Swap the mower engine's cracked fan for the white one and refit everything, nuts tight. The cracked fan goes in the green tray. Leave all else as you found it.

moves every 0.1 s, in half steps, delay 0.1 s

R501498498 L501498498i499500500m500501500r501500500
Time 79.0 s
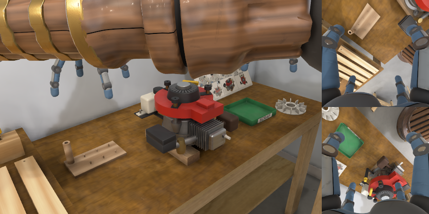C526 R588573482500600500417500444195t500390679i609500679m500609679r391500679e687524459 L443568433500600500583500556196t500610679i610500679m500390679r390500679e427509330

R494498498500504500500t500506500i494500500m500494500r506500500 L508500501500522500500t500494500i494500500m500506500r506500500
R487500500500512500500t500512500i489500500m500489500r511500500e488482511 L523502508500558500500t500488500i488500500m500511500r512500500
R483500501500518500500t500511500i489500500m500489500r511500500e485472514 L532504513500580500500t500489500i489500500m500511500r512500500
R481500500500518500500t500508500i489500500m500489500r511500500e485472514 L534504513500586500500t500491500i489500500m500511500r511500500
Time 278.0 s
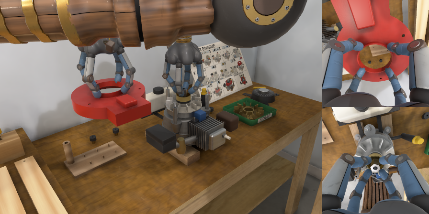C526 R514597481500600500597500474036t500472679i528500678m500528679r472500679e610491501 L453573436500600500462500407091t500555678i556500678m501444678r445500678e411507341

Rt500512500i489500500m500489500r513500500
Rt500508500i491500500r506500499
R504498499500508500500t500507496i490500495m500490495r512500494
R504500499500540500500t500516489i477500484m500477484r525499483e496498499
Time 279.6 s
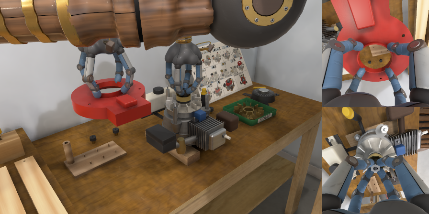C526 R514597481500600500451500413018t500481677i519499677m500519677r481501678e609488500 L453573436500600500462500407091t500555678i556500678m501444678r445500678e411507341

R502494498500590500500
R502494498500590500500e491492496
R502494498500590500500
R502494498500590500500r534496475e493490496
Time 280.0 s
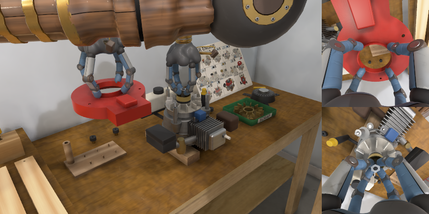C526 R514597481500600500407500464018t500481677i519499677m500519677r481501678e609486499 L453573436500600500462500407091t500555678i556500678m501444678r445500678e411507341

R502494498500590500500
R502494498500590500500e492494498
R502494498500590500500
R502494498500588500500e491490496
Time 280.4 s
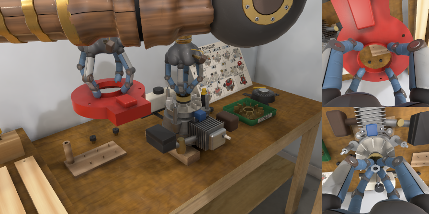C526 R514597481500600500405500532018t500481678i519499677m500519677r481501678e607484499 L453572437500600500463500407091t500555678i556500678m501444678r445500678e411507341

R502494498500588502500
R502494498500590502500e495490497
R502494498500590500500
R502494498500590500500i467503476m501468477r535495475e491490496
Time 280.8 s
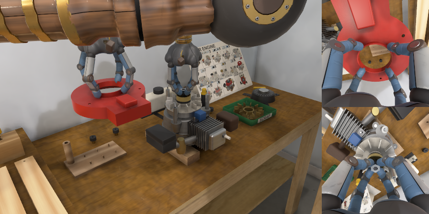C526 R514597480500600500448500585018t500481678i519499677m499519677r481501678e606481498 L453573437500600500462500407091t500555678i556500678m501444678r445500678e411507341

R502494498500590502500
R502494498500590502500e491486494
R502494498500590500500
R502494498500590500500e493492496 Li461496485m499539485r536495487
